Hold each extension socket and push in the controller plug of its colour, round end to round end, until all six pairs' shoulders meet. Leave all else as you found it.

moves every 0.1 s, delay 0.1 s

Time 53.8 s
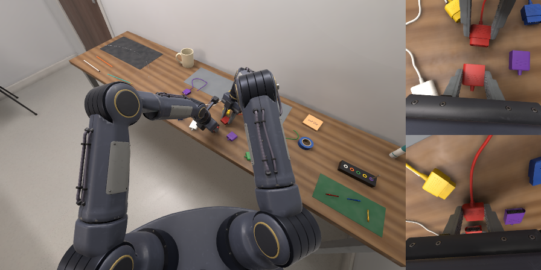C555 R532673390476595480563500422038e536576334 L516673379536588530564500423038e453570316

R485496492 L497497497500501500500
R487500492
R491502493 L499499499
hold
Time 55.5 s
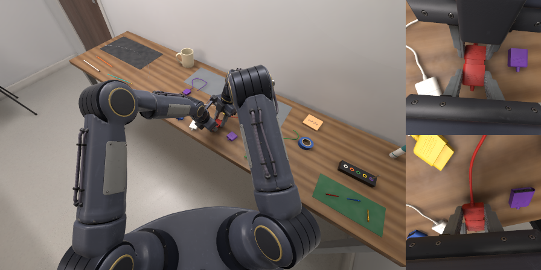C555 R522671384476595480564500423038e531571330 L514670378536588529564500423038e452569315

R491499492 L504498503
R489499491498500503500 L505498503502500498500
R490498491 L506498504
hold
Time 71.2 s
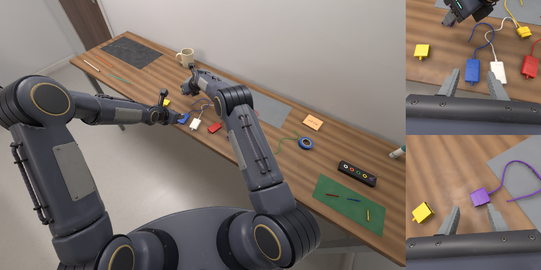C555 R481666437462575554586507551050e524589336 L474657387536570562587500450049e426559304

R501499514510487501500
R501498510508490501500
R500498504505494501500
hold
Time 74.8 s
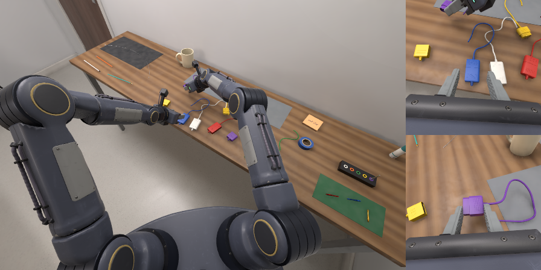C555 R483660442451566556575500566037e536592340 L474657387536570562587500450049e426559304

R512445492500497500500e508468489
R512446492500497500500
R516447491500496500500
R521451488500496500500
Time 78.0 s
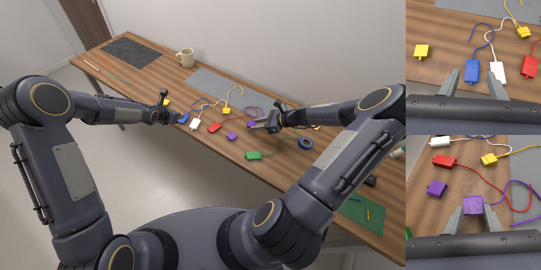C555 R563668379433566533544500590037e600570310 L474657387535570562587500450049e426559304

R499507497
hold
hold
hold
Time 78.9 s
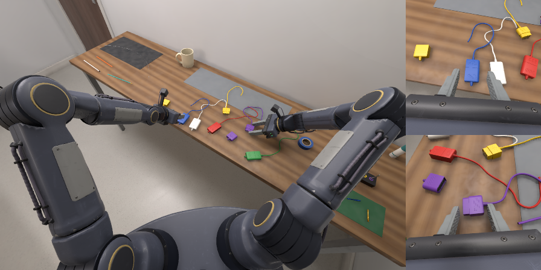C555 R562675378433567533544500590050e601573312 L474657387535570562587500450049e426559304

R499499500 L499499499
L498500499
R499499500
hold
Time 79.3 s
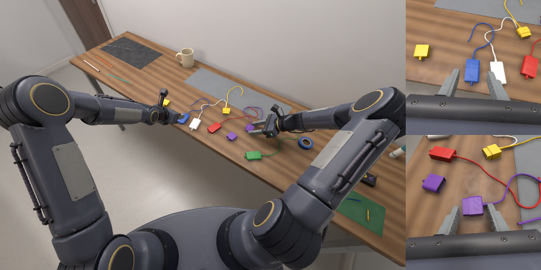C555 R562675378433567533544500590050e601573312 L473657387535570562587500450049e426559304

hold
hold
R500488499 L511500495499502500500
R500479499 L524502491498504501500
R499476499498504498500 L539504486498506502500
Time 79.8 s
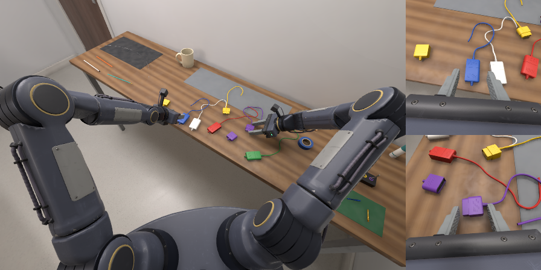C555 R562674378433567532544500590050e601572311 L473657387536570562587500450049e426559304

R499482499494509498500 L547506484497507503500
R499489500492513497500 L550507483497508503500
R499496500491516497500 L550507483497508503500
R498499500491517497500 L549507483497507502500
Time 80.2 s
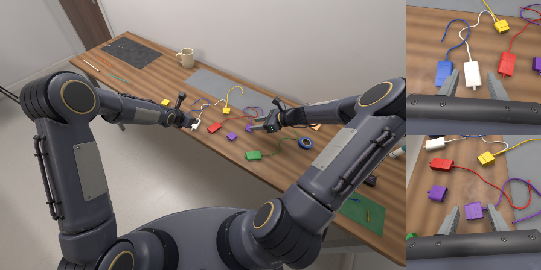C555 R562666379439571535554505584050e596563308 L493660381539574555581501441049e440557307

R498499500490517496500 L552506483497507502500
R499500500490516496500 L550506483497507503500
R499500500490516496500 L550506483497508503500
R499500500490516496500 L552506482496508502500
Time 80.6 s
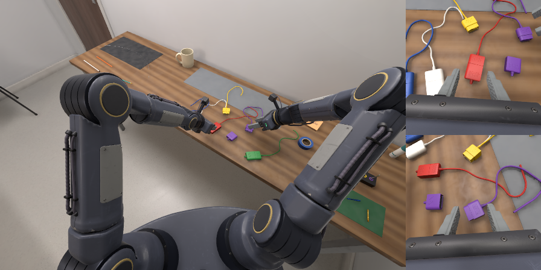C555 R562666379451579538573513568050e589558309 L514663375542578548574501433049e455558308

R499499500490516496500 L550506483497507502500
R499500500490517496500 L539505486498506502500
R499500500490517497500 L528503490498505502500
R498500500491516497500 L512500495
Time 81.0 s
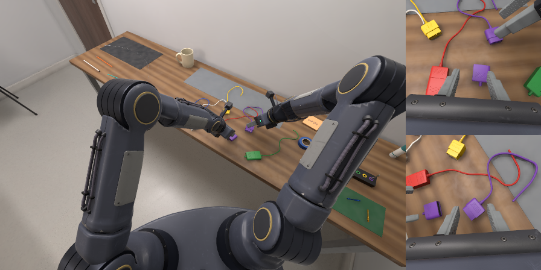C555 R562666379464586536587517546050e579553311 L534666368543581539567500426049e468562308

R498500500490517496500 L505500497
R499500500490517496500
R499499500490517496500
R499500500490516496500
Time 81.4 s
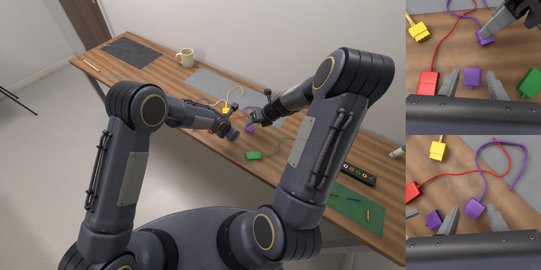C555 R561667380476592530596517522050e566551314 L537666367543582537565500424049e470563308

R499500500490516496500
R499500499491516496500e464506510
R499500499491517496500 L499499499500501500500
R498500500490517497500
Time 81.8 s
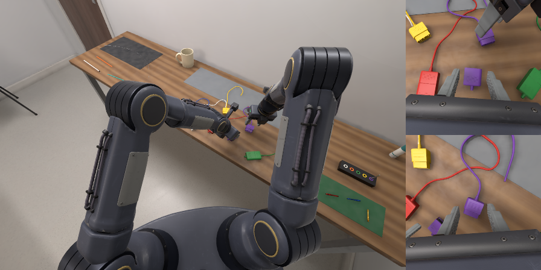C555 R562667380488597521599513497050e552552318 L537666367543582538566500424049e470563308

R499500500490517497500
R499500500490517496500
R499500499490516496500
R498500499492514497500
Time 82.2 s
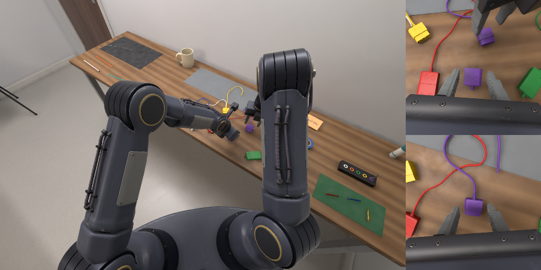C555 R561667380496599509596507471050e540556321 L537666367544582537565500424049e470563308

R499499499494511498500
R499499499496506499500
hold
hold
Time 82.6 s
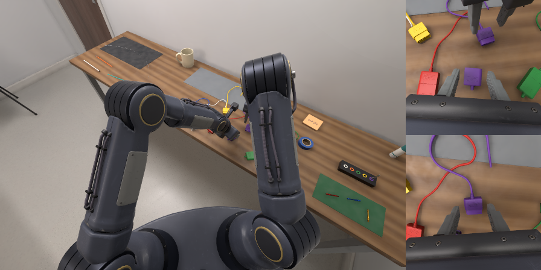C555 R561667380500600500590500456050e535560324 L537666367544582537565500424049e470563308

hold
hold
R499508498 L500507499
R498516498501499500500 L500516499
R499519499 L500519499500499500500
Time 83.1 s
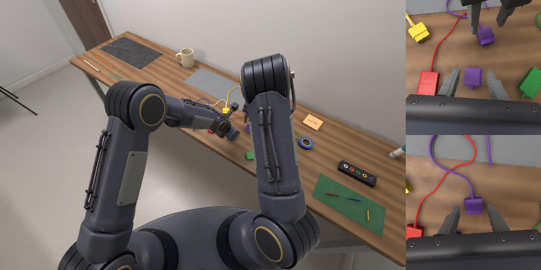C555 R561669380500600500590500456050e535561325 L538667367544582537565500424049e470563309

R499515499500499500500 L499516499
R499510499 L500510498
R499506499 L499507499
hold
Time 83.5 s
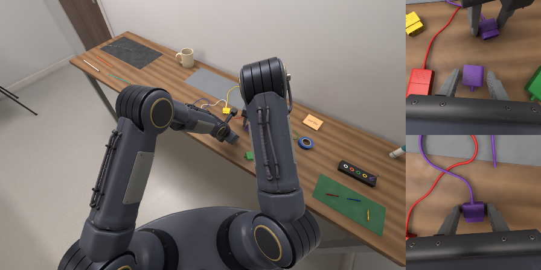C555 R561676380500600500590500457050e536564327 L538674367543582537565500424049e473567310

L499500499
hold
R499499499500500500477 L499499499500500500477
hold
hold
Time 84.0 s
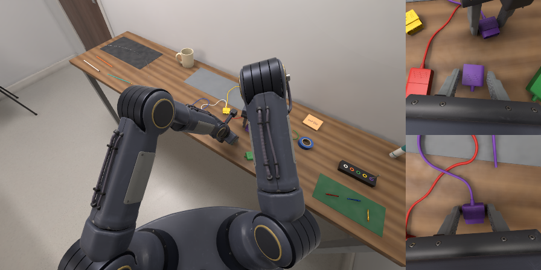C555 R561676380500600500590500457050e536565328 L538675367543582537565500424049e473568310

hold
hold
hold
hold
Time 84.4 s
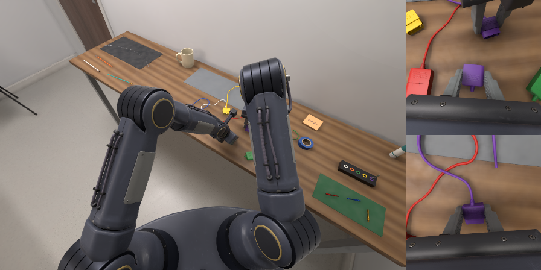C555 R561676380500600500590500457038e536565328 L537675367543582537565500424038e473568311

hold
R499489499 L500489499
R499478499501500500500 L500479499500500499500
R499471499504501504500e505482488 L501472499496500496500
R500471500507503508500 L501472500492500493500
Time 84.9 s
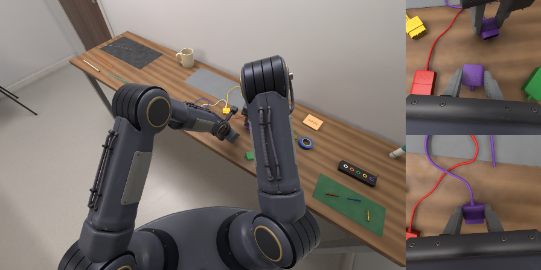C555 R560671380499600501590501457038e536562326 L538670367544582537565499424038e472566309

R499473502509504512500 L502473503488500490500
R499475503511504515500 L504476503486500488500
R499476503512504516500 L505477504486501487500
R499475503512504516500 L505477503486501486500e464527517
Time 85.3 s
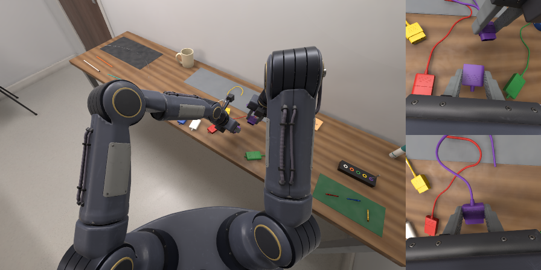C555 R561661381482597515586523454038e545553319 L539660368555580523564477427038e457568314

R499475503512504515500 L504477503485500486500e470528514
R499476503512504515500 L504477503485500487500e478526511
R499476502512504516500 L505478503486500487500
R499475502512504516500 L505477504486500487500
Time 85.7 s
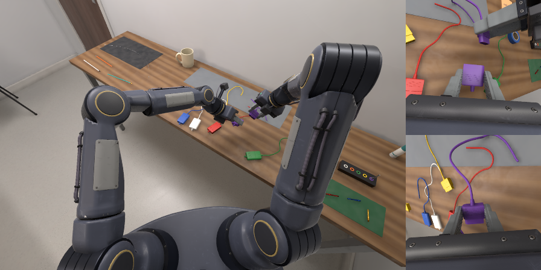C555 R560651383463587532575548456038e559547311 L541650370570572507557451434038e444578320

R499476502512504516500 L504478503485500487500
R498476503512504515500 L504477503485500487500
R499476503512504515500 L504477503486500487500
R499475502512504516500 L504477503486500487500
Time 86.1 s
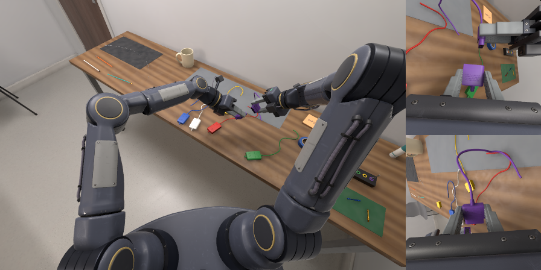C555 R560641385448570548560570462038e570544304 L543641372581558493546429447038e441586323

R499475502512504516500 L504478503485500487500
R498476502512503515500 L505478503485500487500
R499476503512504515500 L504477503486500487500
R499476503512504516500 L504477503486500487500
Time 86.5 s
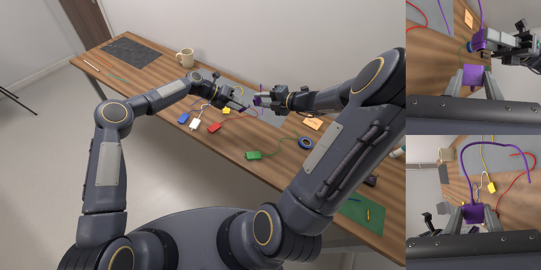C555 R560631386438548561541587472038e577545300 L545632374590540483532412464038e441594325

R499475502512504516500 L504477503485500487500
R499476502512504516500 L505477504485500487500
R499476502512504515500e506506506 L504477503486500487500
R499477502512504515500e505507508 L504477503486500487500
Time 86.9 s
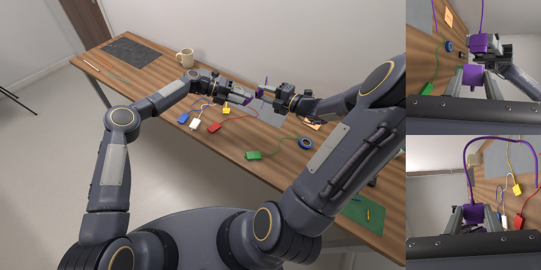C555 R560622387434522571518597486038e581546300 L547623376596518477515402484038e444601327

R497482500510503513500 L502482502488500489500
R496488497508503511500 L502487501491500491500
R494496495505502506500 L501493499495500495500
R493500494 L500497499
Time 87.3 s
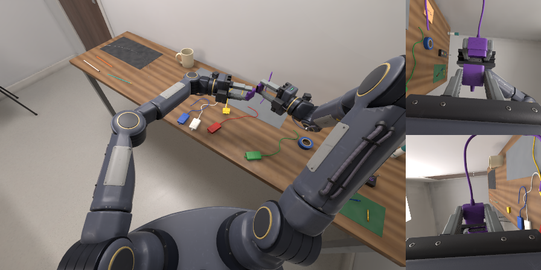C555 R559616387435501576500600499038e583549302 L549617377597501475500400499038e447607327

R495501495
hold
L499499498
hold
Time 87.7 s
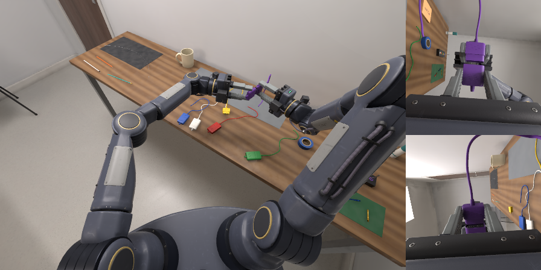C555 R558616386435500576500600500038e583549302 L549616377597500475500400500038e447608327

R499499499
hold
hold
R497499498500498500500
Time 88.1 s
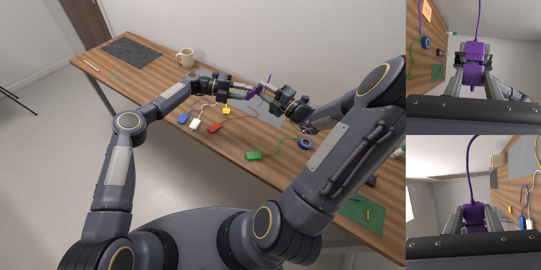C555 R558616386435500576500600500038e583549302 L549616377597500475500400500038e447608327

R495499496501496501500
R494499495
R495499495
R495499495
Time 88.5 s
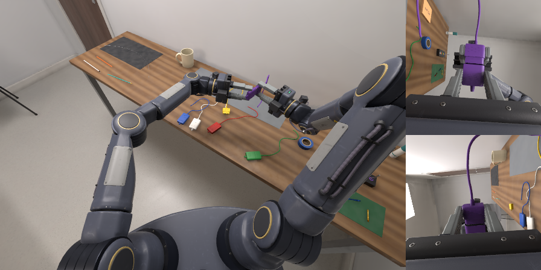C555 R556616385433499574499600500038e583550303 L549616377597500475500400500038e447608327

R495499496
R496499497
hold
hold
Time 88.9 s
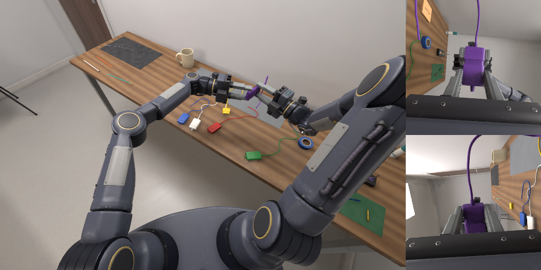C555 R555616384433499574499600501038e583549303 L549616377597500475500400500038e447608327

R495499495500498500500 L502499501500499500500
R493499493500497500500 L503499502500498500500
R490499491500496500500 L503499503500497500500
R488499491 L503499504
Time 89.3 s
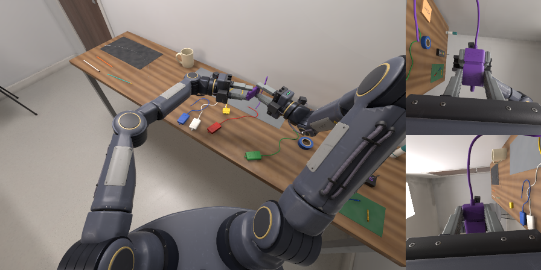C555 R555616384433499574499600501038e583549303 L549616377597500475500400500038e447608327

R488499491500496500500 L504499505
L504499504
R494499495500497500500 L502499502
R496499497500499500500 L500499500501499500500
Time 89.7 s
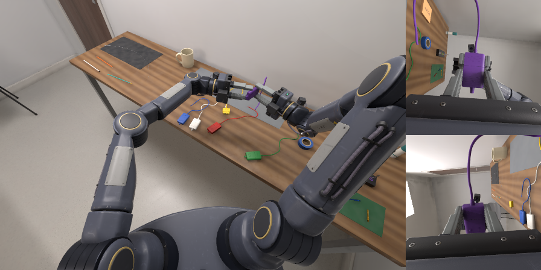C555 R554616383432499573500600501038e583549302 L549616377597500475500400501038e448608327

R498499499499500500500 L498499498501500500500
R500499500499501500500 L497499497501501500500
R501499501
L498499496
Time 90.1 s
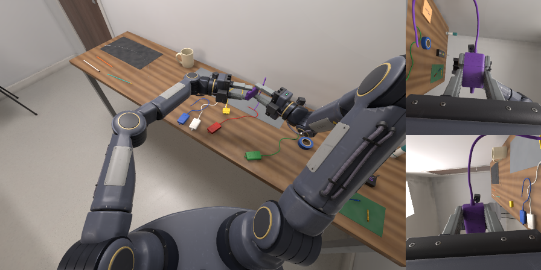C555 R553616383432499573499600501038e583549302 L549616377597500476500400501038e447608327

hold
hold
hold
L499499498500500500500
hold
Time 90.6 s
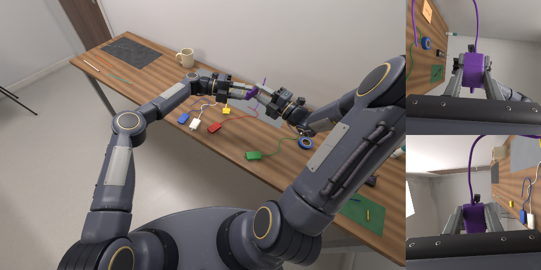C555 R553616383432499573499600501038e583549302 L549616377597500476500400500038e447608327

hold
hold
L499499498500500500500
hold
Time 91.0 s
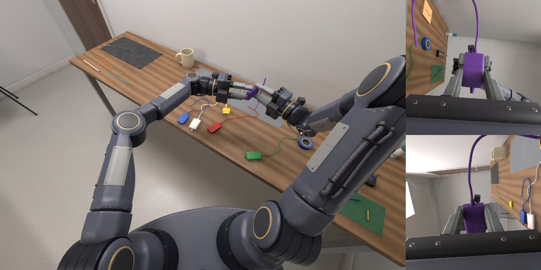C555 R553616383432499574499600501038e583549302 L549616378597500477500400501038e447608327

hold
hold
hold
L498499498500500500512
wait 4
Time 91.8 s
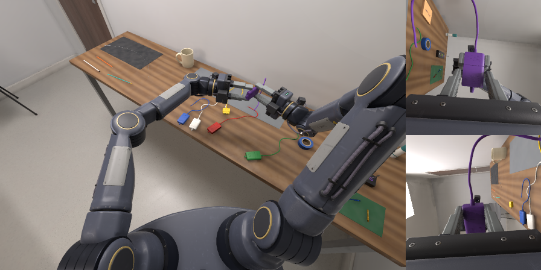C555 R554617383432499574499600500038e583549302 L549616378597500477500400501044e446608327

hold
R499499498498501498500 L494499499501502500500
R500499498494500495500 L484499500501503500500
R500500497490500491500 L474501503503501502500
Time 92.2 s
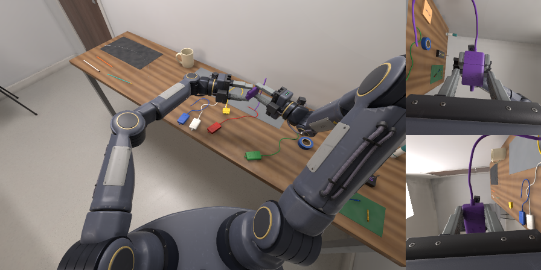C555 R554617383433501574500600499038e583548301 L548616378597500476500400501050e446608327

R500501496487500489500 L466505508506498505500
R501502496486500488500 L464511512509496509500
R503502496485500487500 L463515515510495512500
R503502496485500487500 L464519517512495513500
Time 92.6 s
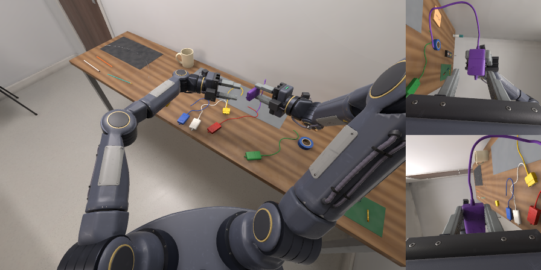C555 R554617382435522572514597483038e580542294 L536619381597508478507400493050e439605327

R503501495485500487500 L464519516512495513500
R503502496485500487500 L463520517512494514500
R503502496485500487500 L463519517512494514500
R502503496486500487500 L464519516512495513500
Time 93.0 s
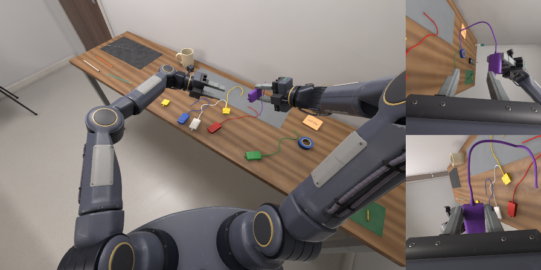C555 R556618381441549564532587463038e576537286 L521627389595529489527406479050e432600325

R502503495486500487500 L464519516512495513500
R502503495485500488500 L464519517512494513500
R503504495485500488500 L464519517512494513500
R502506495485500487500 L464519516513495514500
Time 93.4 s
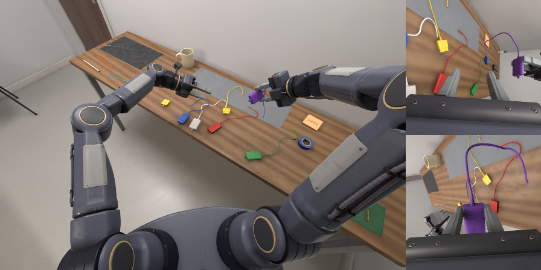C555 R557620380450568554545573448038e573536284 L508635395589545501543416467050e425595322

R502507495485500487500 L463519517513494514500
R501508494485500487500 L465519517512494513500
R500511494485501487500 L464519517512494513500
R498514495486501487500 L464518516512495514500
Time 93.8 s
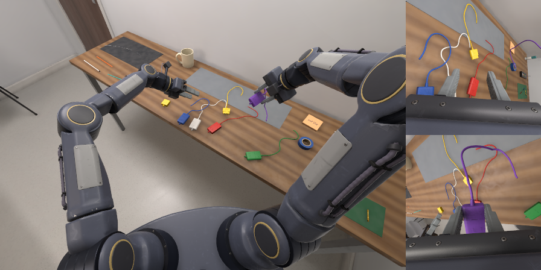C555 R558623378466588534557548433038e567536289 L492644404577561520563435457050e421591320

R496518495486500487500 L464518517512494514500
R493524494485500487500 L465519517512494513500
R490530495485500488500 L464519517512494513500
R487536495487500489500 L463518517512494513500
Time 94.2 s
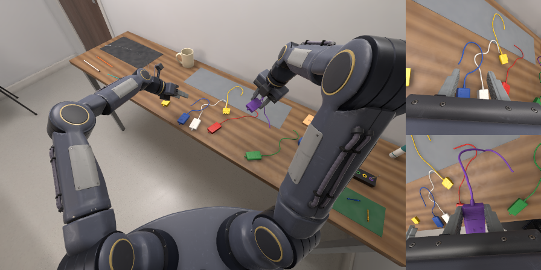C555 R557631376484598515563522426038e557538298 L477652411562570536577456453050e417589318

R486540494490500491500 L465518516512495513500
R485544493493500493500 L464519517513495514500
R484546494 L464519517513494514500
R484547494 L468516514511494512500
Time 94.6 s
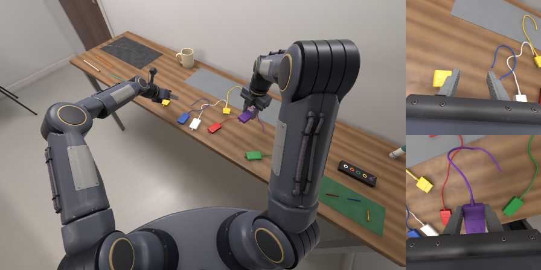C555 R552645375496600500564503424038e546545310 L464659418547572551585477453050e416589317

R485547494e486520522 L476512511509495510500
R488543495500500500500 L486506507506497507500
R491538496 L494502502
R494527497 L499500499501499501500
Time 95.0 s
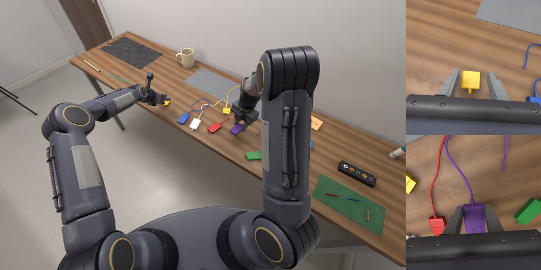C555 R545667373498600498565500424038e540553318 L452666424531570565591499458050e417590318

R496519497
R498510498500500501512
R499504499 L500498499
hold
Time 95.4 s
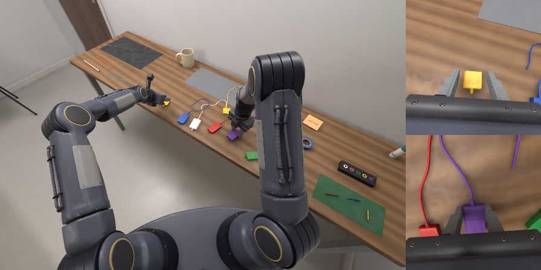C555 R543676372498600498565500424038e539557322 L451666424530569566591500459050e417589317

R500499499
hold
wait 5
L501500499
hold
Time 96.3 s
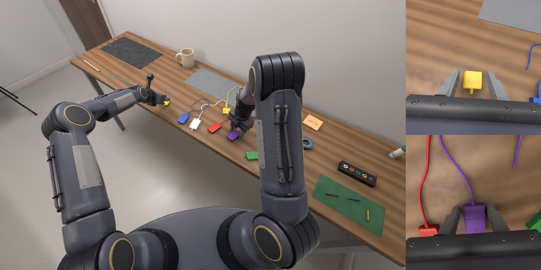C555 R543676372497600498565500424050e540557322 L451666424530569566591500459050e417589317

hold
hold
R500489499
R500479501500499499500
R498477507501494499500
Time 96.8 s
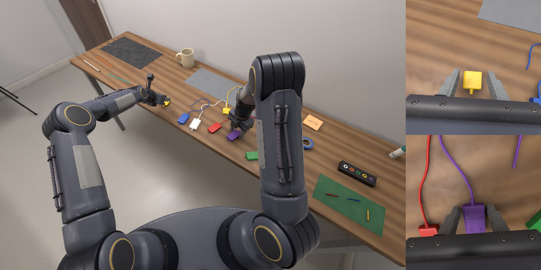C555 R543675372497600498565500424050e540557322 L452666424530569566591500459050e417589317

R496482515501489500500
R494489525500485500500
R492496532500483500500
R491500535501481499500
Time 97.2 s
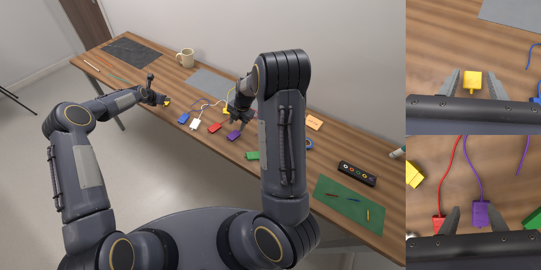C555 R542668378498600499574500433050e540556321 L452666424530569566591500459050e417589318

R490500535501480500500
R491499534501481500500
R492500534501482500500
R491500535501481499500
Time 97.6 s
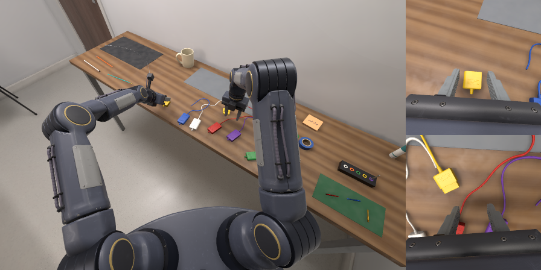C555 R538668393499600499590500456050e540565328 L452666424530569566591500459050e417589318

R491500533501482499500
R493499526501484500500
R496499518501488500500
R498499509501493500500
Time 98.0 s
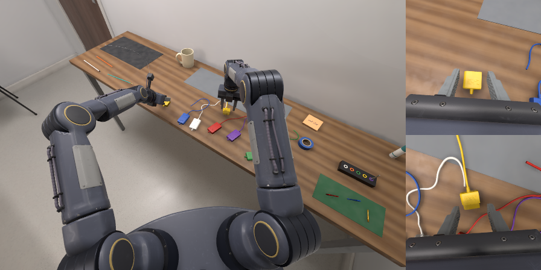C555 R535668406500600499598500480050e540577335 L452666424530569566591500459050e417589317

hold
hold
hold
hold
hold
